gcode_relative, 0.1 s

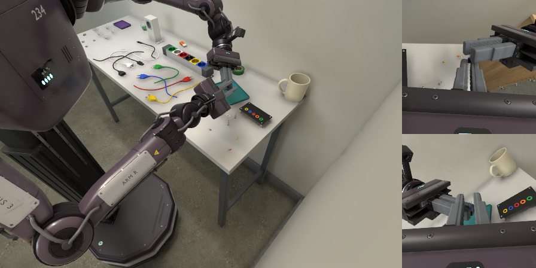R 526 193 994, 56 82 -13, 60 -51 -61, 15. L 515 213 979, 20 -83 -52, -79 -46 42, 4. Camera 523 -361 1416, -12 63 -77, 99 13 -5

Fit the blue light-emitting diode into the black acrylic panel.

T1 G91 G1 X0.4 Y0.3 Z0.0 A-0.2 B0.1 C0.0 S6.3
T2 G91 G1 X0.0 Y0.0 Z0.0 A0.0 B0.0 C0.0 S3.7
